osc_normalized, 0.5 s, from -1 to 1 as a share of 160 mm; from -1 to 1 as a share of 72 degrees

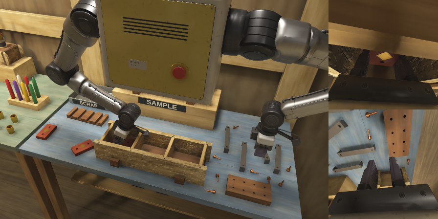R 130 -345 188, 1 0 -100, -100 -1 -1, 27. L 121 238 72, 0 34 -94, -100 0 0, 51. Base. Camera -639 -188 888, 77 22 -60, 30 -95 2

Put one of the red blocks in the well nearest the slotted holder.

[0.000, 0.000, 0.000, 0.000, 0.000, 0.000, 0.43, 0.002, 0.002, -0.041, 0.004, 0.000, 0.000, 0.12, 0.000, 0.000, 0.000]
